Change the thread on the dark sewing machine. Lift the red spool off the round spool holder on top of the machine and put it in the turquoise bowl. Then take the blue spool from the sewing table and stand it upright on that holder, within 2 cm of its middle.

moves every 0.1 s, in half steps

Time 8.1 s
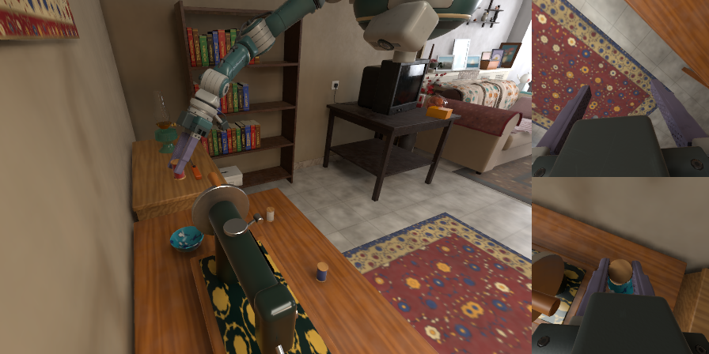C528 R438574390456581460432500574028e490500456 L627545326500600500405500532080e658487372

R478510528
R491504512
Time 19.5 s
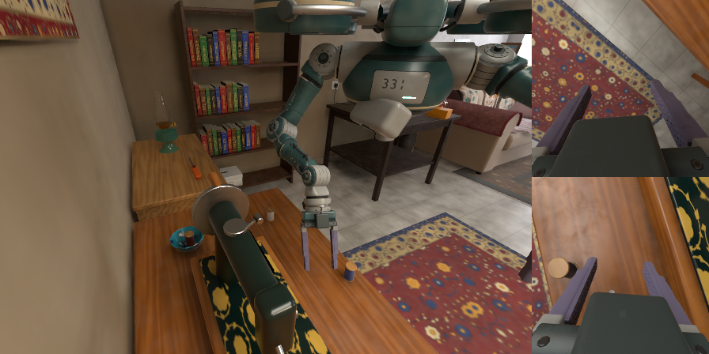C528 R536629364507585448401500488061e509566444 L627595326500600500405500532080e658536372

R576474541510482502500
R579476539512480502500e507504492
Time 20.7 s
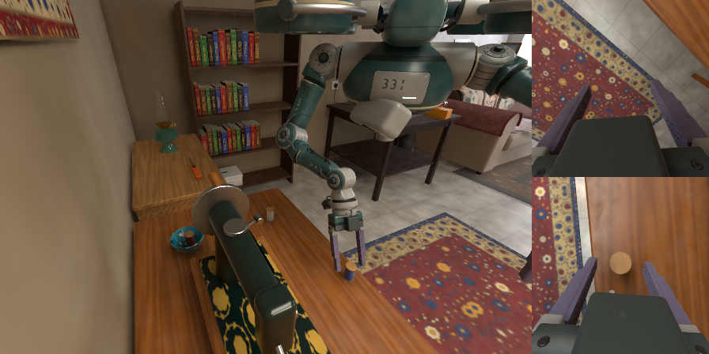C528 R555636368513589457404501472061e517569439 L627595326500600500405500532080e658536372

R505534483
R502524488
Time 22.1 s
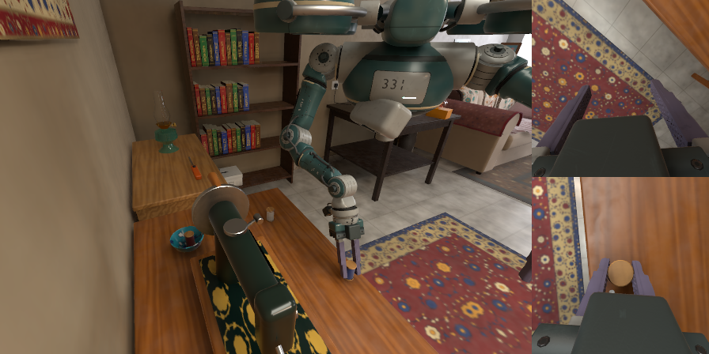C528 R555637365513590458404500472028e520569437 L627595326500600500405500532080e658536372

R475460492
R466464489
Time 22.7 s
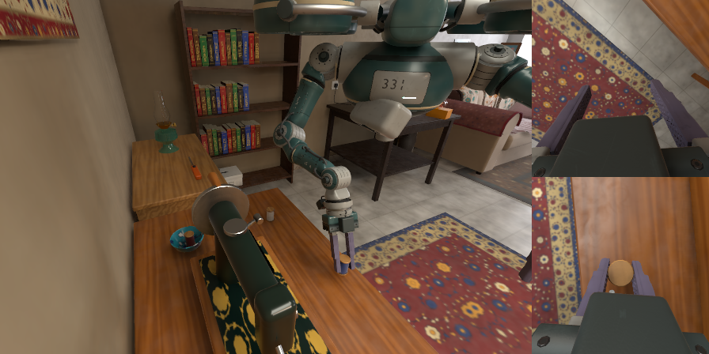C528 R549631364513590458404500472028e514567436 L627595326500600500405500532080e658536372

R481478495499500502500
R459454488
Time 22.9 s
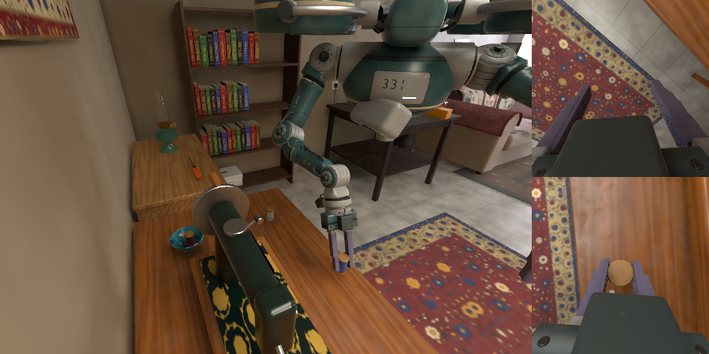C528 R547628363512590457404500472028e513566436 L627595326500600500405500532080e658536372

R446428483
R445414481
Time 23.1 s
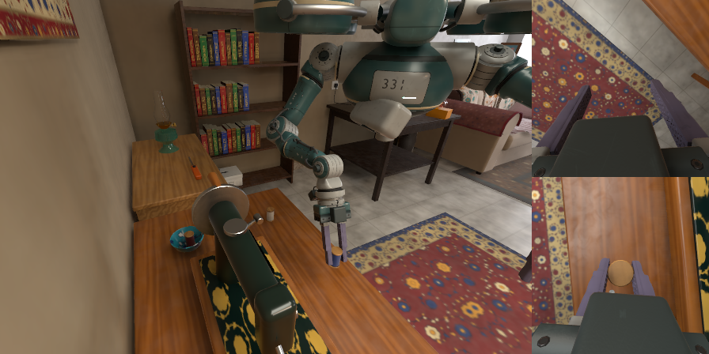C528 R541620361512590457404500472028e509564436 L627595326500600500405500532080e658536372

R440412479500500500500
R431416478
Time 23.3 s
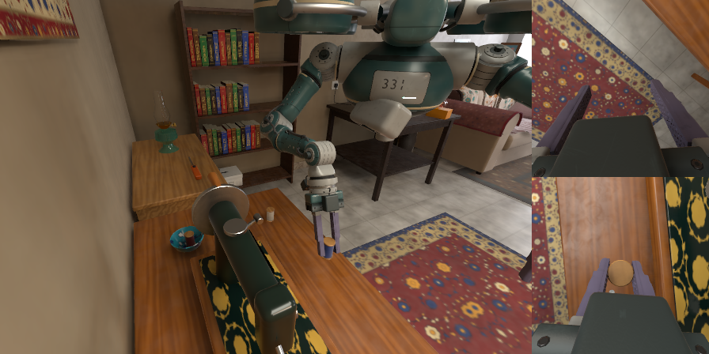C528 R534611359512590457404500472028e504560435 L627595326500600500405500532080e658536372

R425418477
R421418476
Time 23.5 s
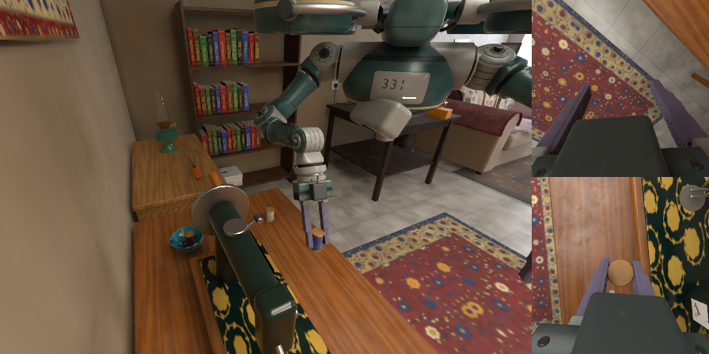C528 R526602357512590457404500472028e500555434 L627595326500600500405500532080e658536372

R420424475
R417426476
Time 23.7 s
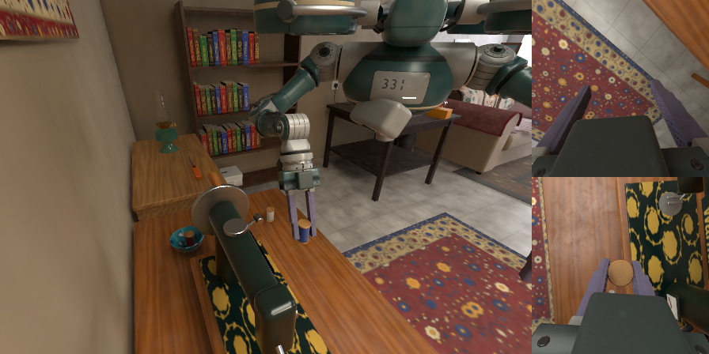C528 R517594354512590457404500472028e496550433 L627595326500600500405500532080e658536372

R417428476
R415430475
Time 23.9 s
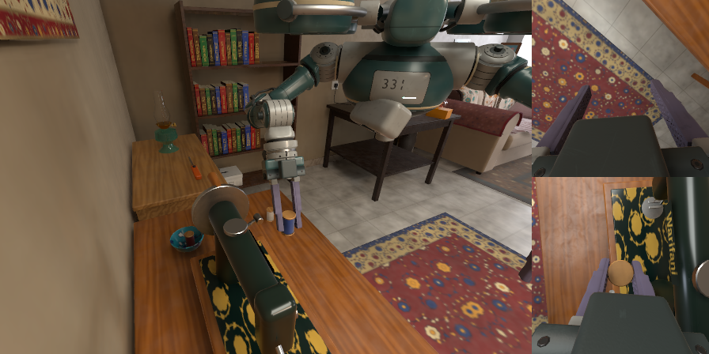C528 R509586351512590457404500472028e494546431 L627595326500600500405500532080e658536372

R411432474
R411438474
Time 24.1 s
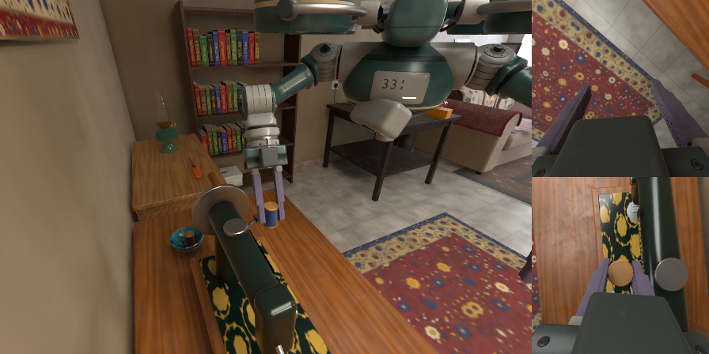C528 R499579349513590457404500472028e492541429 L627595326500600500405500532080e658536372

R417446476
R427458478497500501500
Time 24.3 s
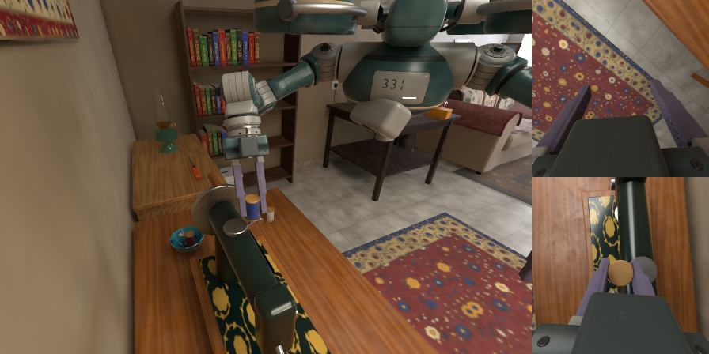C528 R491573346513590457404500472028e492536425 L627595326500600500405500532080e658536372

R443486482
R464514488
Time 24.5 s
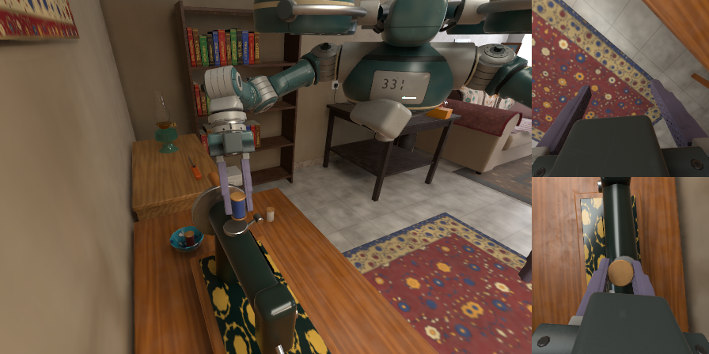C528 R485573345513589457404500472028e492533423 L627595326500600500405500532080e658536372

R483526495
R494526500502502501514
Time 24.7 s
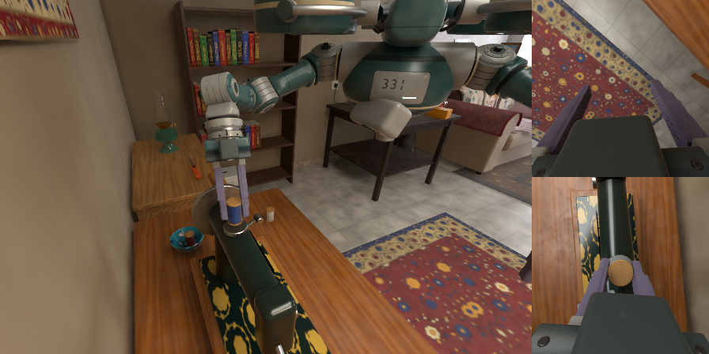C528 R484575344513589457404500472028e493533422 L627595326500600500405500532080e658536372

R498516499
R500506500500500500500
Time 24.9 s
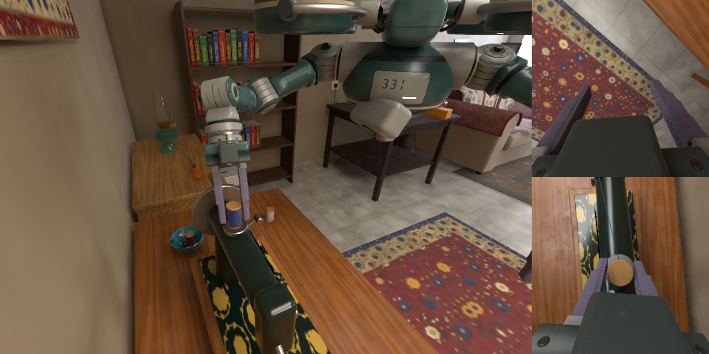C528 R484577344513589457404500472038e493534422 L627595326500600500405500532080e658536372

R500500500
hold
hold
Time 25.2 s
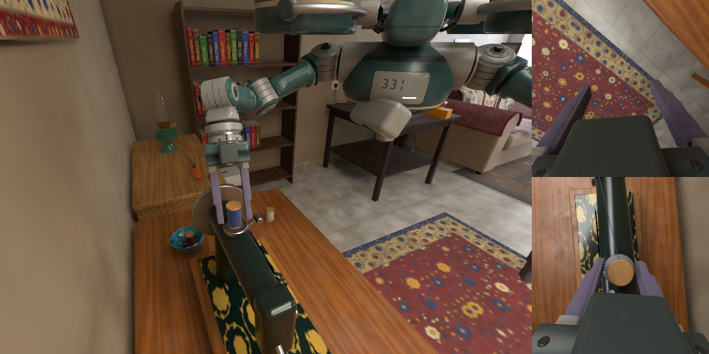C528 R484577344513589457404500472042e493534422 L627595326500600500405500532080e658536372

R498476506500500500538
R498452512
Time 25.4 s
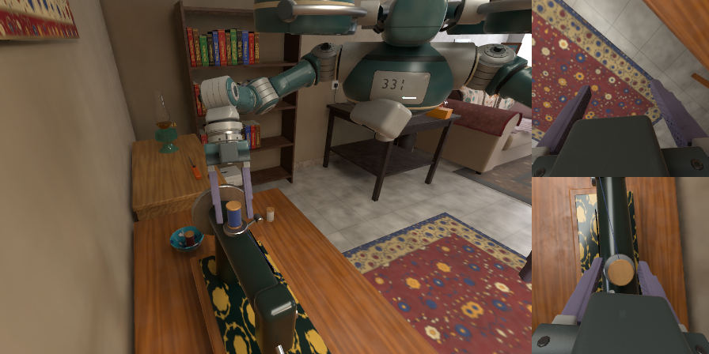C528 R484575345513589457404500472051e493533422 L627595326500600500405500532080e658536372

R494430515
R495422517500500500500
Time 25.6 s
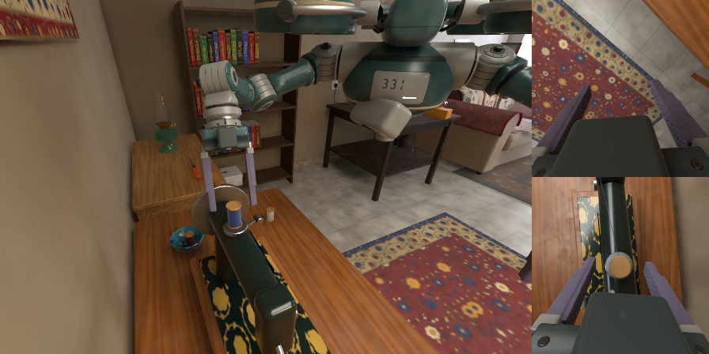C528 R483568346512589457404500472069e491531423 L627595326500600500405500532080e658536372

R495418517
R495426517
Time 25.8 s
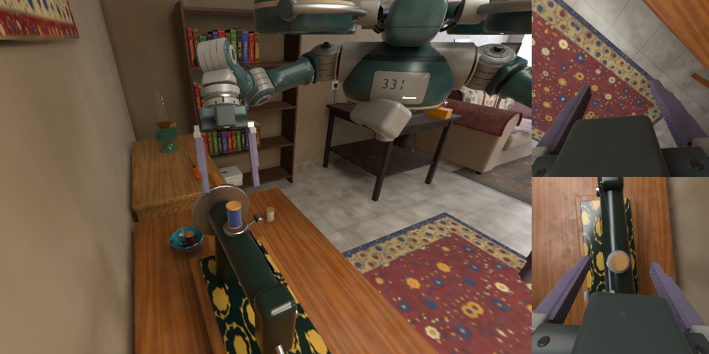C528 R483559348512589456404499472080e490527423 L627595326500600500405500532080e658536372

R496438516
R498448512
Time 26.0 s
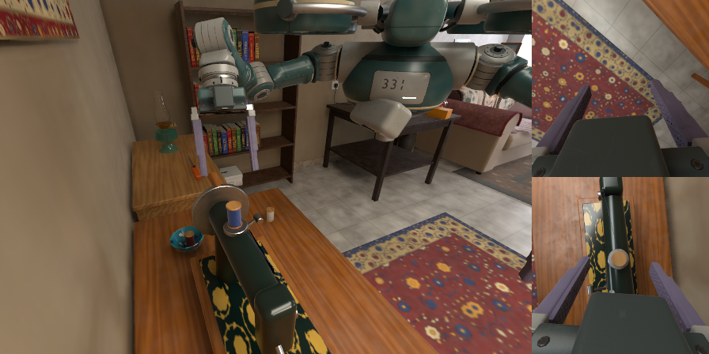C528 R482552350512589456404499472080e490524423 L627595326500600500405500532080e658536372

R500470506
R499490502
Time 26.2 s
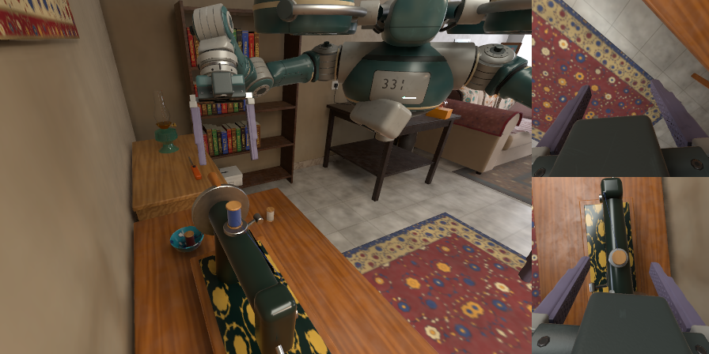C528 R482548351512589457404500472080e489522423 L627595326500600500405500532080e658536372

hold
hold
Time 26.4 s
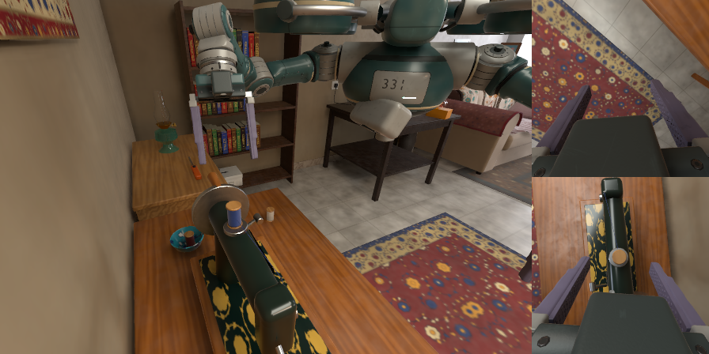C528 R482548351512589457404500472080e489522423 L627595326500600500405500532080e658536372

hold
hold
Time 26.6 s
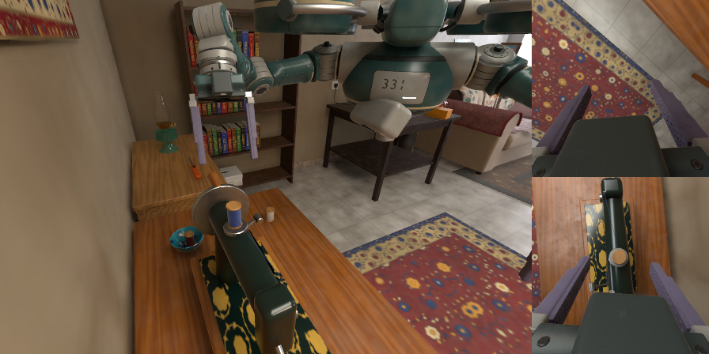C528 R482548351512589457404500472080e489522423 L627595326500600500405500532080e658536372

hold
hold
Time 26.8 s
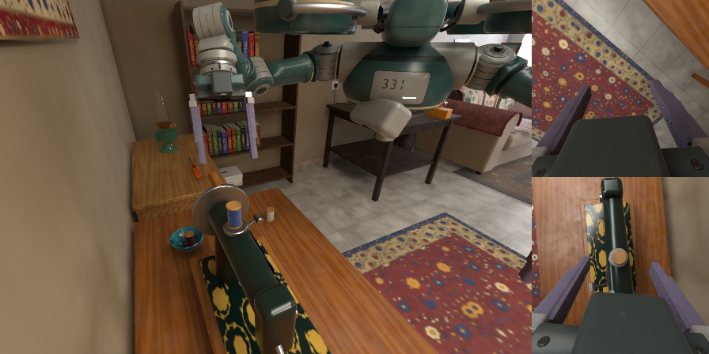C528 R482548351512589457404500472080e489522423 L627595326500600500405500532080e658536372

hold
